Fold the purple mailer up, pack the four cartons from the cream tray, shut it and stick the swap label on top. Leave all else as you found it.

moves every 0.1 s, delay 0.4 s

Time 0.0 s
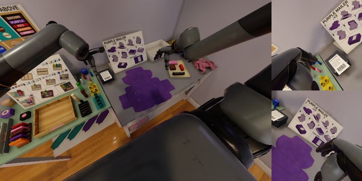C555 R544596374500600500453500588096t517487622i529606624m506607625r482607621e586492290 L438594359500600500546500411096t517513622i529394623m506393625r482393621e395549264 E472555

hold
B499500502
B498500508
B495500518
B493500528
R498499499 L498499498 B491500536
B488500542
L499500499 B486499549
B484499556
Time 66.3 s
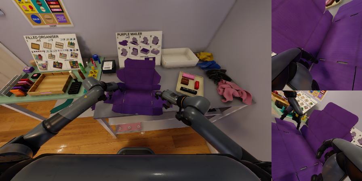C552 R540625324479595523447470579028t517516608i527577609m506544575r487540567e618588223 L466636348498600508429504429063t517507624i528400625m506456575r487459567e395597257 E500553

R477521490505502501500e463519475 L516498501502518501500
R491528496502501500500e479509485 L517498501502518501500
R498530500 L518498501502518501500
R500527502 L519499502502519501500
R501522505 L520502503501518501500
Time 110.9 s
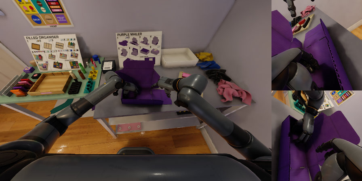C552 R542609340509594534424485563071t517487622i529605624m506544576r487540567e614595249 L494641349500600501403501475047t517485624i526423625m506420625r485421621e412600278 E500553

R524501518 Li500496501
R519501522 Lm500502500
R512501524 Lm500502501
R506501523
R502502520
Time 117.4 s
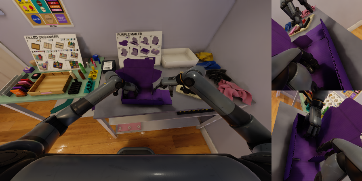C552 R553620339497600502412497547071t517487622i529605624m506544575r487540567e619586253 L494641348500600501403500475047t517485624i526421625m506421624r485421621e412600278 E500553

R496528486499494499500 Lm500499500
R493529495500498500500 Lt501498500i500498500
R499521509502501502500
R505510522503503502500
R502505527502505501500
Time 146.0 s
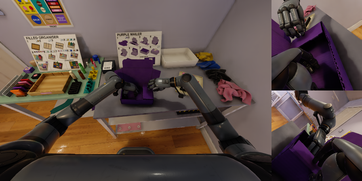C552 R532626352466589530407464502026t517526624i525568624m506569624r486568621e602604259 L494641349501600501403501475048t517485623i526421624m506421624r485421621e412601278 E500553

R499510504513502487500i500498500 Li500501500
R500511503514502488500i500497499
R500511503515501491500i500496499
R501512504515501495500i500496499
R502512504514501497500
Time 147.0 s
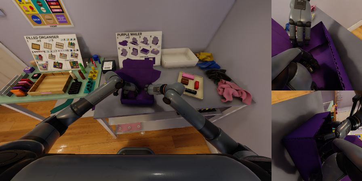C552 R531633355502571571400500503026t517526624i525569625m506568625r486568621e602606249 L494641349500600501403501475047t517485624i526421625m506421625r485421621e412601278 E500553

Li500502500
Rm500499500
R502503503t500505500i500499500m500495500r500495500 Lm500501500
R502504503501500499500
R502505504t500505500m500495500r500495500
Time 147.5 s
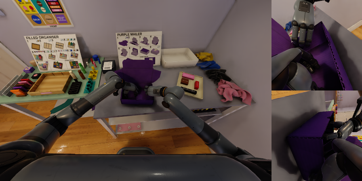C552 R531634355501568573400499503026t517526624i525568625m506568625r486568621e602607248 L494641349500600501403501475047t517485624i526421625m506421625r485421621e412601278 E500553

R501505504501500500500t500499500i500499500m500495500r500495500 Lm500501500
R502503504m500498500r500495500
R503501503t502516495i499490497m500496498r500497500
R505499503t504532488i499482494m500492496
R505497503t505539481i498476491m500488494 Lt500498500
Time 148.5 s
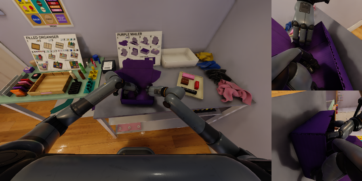C552 R534634355502567574400500502009t518537622i525565624m506562624r486560621e603606247 L494641348501600501403501475047t517485624i526422625m506422624r485421621e412601277 E500553

Rt504530484i499482493m500486494 Li500502501
hold
R502498503 Lm500500501
R501501503502501501500
R501503502503501501500 Lm500499500
R501505502503501500500
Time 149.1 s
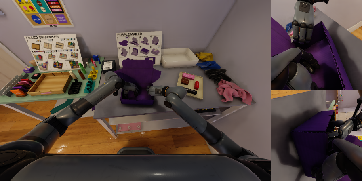C552 R534634355502567574400500502003t518540621i525560623m506560624r486560621e604605247 L495641348502600501403502475047t516485623i526422625m506422624r485421621e412601277 E500553

R501508502503501500500
R502511502502501500500
R501514502501500500500
R501517502501500500500 Lt501498501
R501518502500501500500t506533482i499482492m500488495r500494498
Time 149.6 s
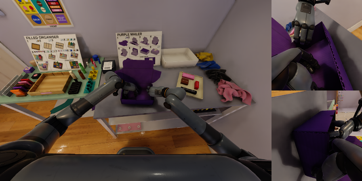C552 R534635356502564577400500502003t517540621i525559623m506559624r486559621e603606245 L494641349501600501403501475047t516485623i526421625m506421625r485421621e412601278 E500553

Li500503500
Lt501499500i500503499
hold
Rt506531484i499483493m500489495
R502515503t503516494i499492497m500494498r500497499 Lt502500500
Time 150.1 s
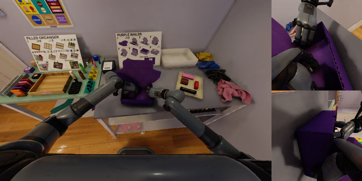C552 R534636356501560580400499502003t515540621i525559623m506559624r486560621e602607244 L494641349501600501403501475046t516484624i526421625m506421625r485421621e412601278 E500553

R502513503t500499500i500500501m500499500r500501500
R502511503i500501500m500501500
R501508504t501499500i500501500m500502500r500502500 Li500504500
R500495504495500500500t501499500i500502500m500502500r500502500
R499483505489500500500t501498500i500503500m500503500r500504500e504494519
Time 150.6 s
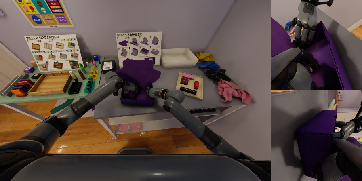C552 R534636356501561580400499502005t515539622i525560623m506560624r486560621e603607244 L494641349500600501403500475046t516484624i526421624m506421624r485421621e412601278 E500553

R497475505485500500500t501487501i501511500m500509500r499510500 L497513500t502500500
R496474504482500500500t501481502i502517501m500514500r499510500
R498476504481500501500t501479501i502520501m500517500r499516500 L497501500
R499477503480500501500t501480501i502519501m500517500r499516500 L497482500
R508478497481501501500t500484500i501514500m500514500r499514500 L498462501i500502500
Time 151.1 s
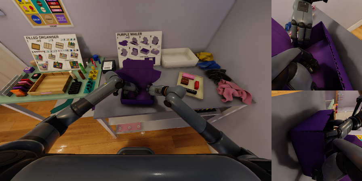C552 R534630356502572570400500503015t516533622i525565624m506565624r486566622e604605251 L494641348500600501403501475046t516485623i526422624m506422624r485421621e412600278 E500553

R521477489483502501500i501506500r499510499 L499453500t499500500i500498500
R533480481485503501500t500495500 L491457499499497499500i500497500
R542484478487504501500i500499500 L478462500496494499500
R547490485489506501500 L467472501495491498500
R549494497492507501500e512491485 L462482502495489498500
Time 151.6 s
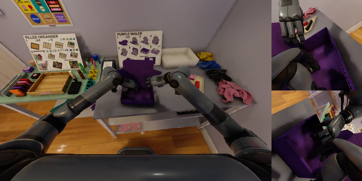C552 R538618353502591541400500505068t516505624i528591625m506589625r484588621e608596264 L494628348500600500403500475045t518485623i526424624m506421625r485421621e411597279 E500553

R548499512495508500500 L459488501494489498500
R546504526498508500500 L459488501494489497500
R545506533499508500500 L460489502494489498500
R544506534500509499500 L460489502494489498500
R543506533500509499500 L471492501496492498500e492497490
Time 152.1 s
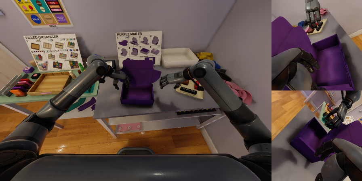C552 R562613349503597524401499516070t517503624i528590625m506590625r484590621e616590257 L476613348504600492409501459047t517485623i526422624m506421625r485421621e401592275 E500553

R543505533500509499500 L487496500e498500496
R544506533500509499500
R544507534501509499500
R542509533501508499500 L501501500
R540513532501508499500
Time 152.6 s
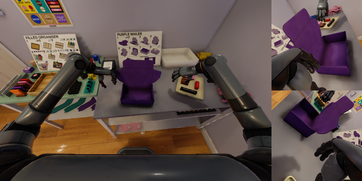C552 R587615367507597522405500532070t517503624i528590625m506590625r484590621e615586266 L460608348510598486417501445047t517485623i526422624m506421625r485421621e395590268 E500553

R528521524501506499500
R513529511
R504525502
R501511500
hold
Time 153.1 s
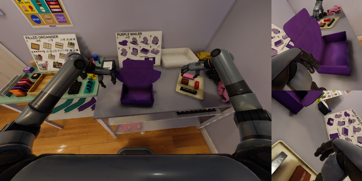C552 R608622384510597521411499545070t517503624i528590625m506590625r484590621e610581279 L460608348510598486416500445047t517485623i526422624m506421625r485421621e395590268 E500553

R499500500
hold
hold
hold
R500499498 L500499499
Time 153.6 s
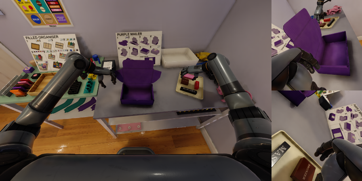C552 R609628384511597522411500546070t517503624i528590625m506590625r484590621e608583280 L460608348510598486416500445047t517485623i526422624m506421625r485421621e395590269 E500553

L500499498
R501500499
hold
R501500499 L500500501
R500502499500501500500
R500514500
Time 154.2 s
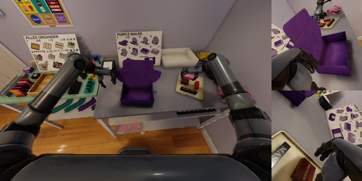C552 R609628384511597522411500546070t517503624i528590625m506590625r484590621e608583280 L460608348510598486416500445047t517485623i526422624m506421625r485421621e394590268 E500553

R500527500500502500500
R499528500
R499522500
R500511499
L500500499
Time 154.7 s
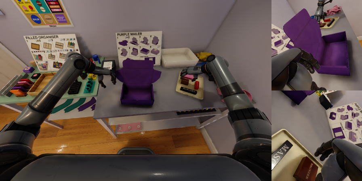C552 R610634384511597521412500547070t517503624i528590625m506590625r484590621e607585279 L460608348510598486416500445047t517485623i526422624m506421625r485421621e395590268 E500553

hold
R499503500i500499500
hold
R500502500i500499500
R500501500
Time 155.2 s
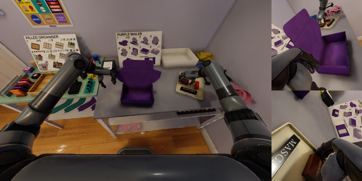C552 R610639384511597522412499548070t517503624i528590625m506590625r484590621e606586280 L460608348510598486416500445047t517485623i526422624m506421625r485421621e395590268 E500553

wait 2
Rt500505500i499495500m500495500r501494500
hold
Rm500495500
R501501499t500504500i499494500m500495500r500495500
Rt500504500m500495500r500495500
Rt500504500i499495500m500495500r500495500
Rt500499500i499495500m500500499r500500501
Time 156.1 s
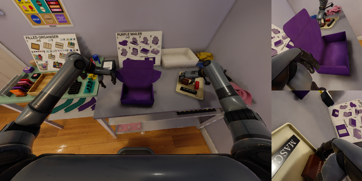C552 R609639384511597522412499548062t517508624i527587625m506585625r484585621e606586280 L460608348510598486416500445047t517485623i526422624m506421625r485421621e395590268 E500553

R501501500i499495500m500501500r500501500
Ri499495500
Ri500495500
hold
Rt500504500i500498500m500499500
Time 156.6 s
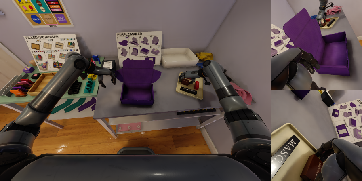C552 R610639384511597522412500548057t517508624i527582625m506582624r484582621e606586280 L460608348510598486416500445047t517485623i526422624m506421625r485421621e395590268 E500553

Rt501512499i500495499m500497499r500499500
Rt501519498i499491499m500495499r500498500
Rt501518498i499489499m500495499r500497500
Rt501519498i499487499m500493499
R499501500m500492499
Rr500497500
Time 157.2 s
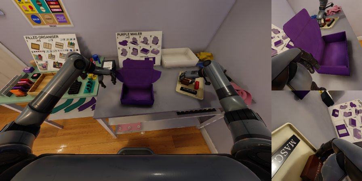C552 R610639384511597522412500548054t517511623i527581624m506582624r484582621e606586280 L460608348510598486416500445047t517485623i526422624m506421625r485421621e395590268 E500553

R500501500m500493499
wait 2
R500483500
R498467498
R486463490500498500500
R472470480500495500500
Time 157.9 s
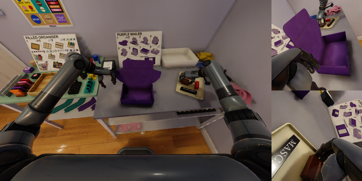C552 R609639384511597522412500548053t517511624i527580625m506581625r484581621e606586280 L460608348510598486416500445047t517485623i526422624m506421625r485421621e395590268 E500553

R463480473500493500500
R458489470499493501500
R456492469499493501500
R455492469500492500500
R455492469500492500500
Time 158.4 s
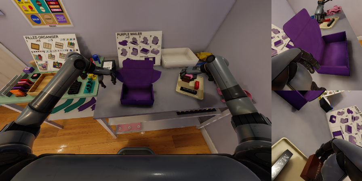C552 R601624378511597522410500543053t517511624i527580625m506581625r484581621e612587271 L460608348510598486416500445047t517485623i526422624m506421625r485421621e395590268 E500553

R455492469499492501500
R455492469499492501500
R455493469500493501500
R454493471500493501500
R451494476500492500500
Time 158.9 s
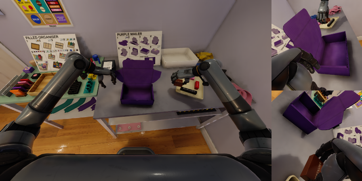C552 R576620361508597523405500530053t517511624i527580625m506581625r484581621e614591260 L460608348510598486416500445047t517485623i526422624m506421625r485421621e395590268 E500553

R448498486499492500500
R445501495499493501500
R445503501500493501500
R446504503500493500500
R450509503500494500500
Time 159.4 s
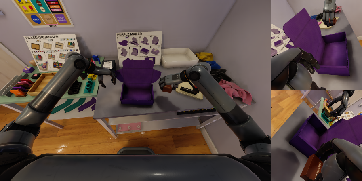C552 R550617346504597524401500516053t517511624i527580625m506581625r484581621e612594260 L460608348510598486416500445047t517485623i526422624m506421625r485421621e394590269 E500553

R457515503501495500500
R475525501501497501500
R491534500
R500537500
R501533500
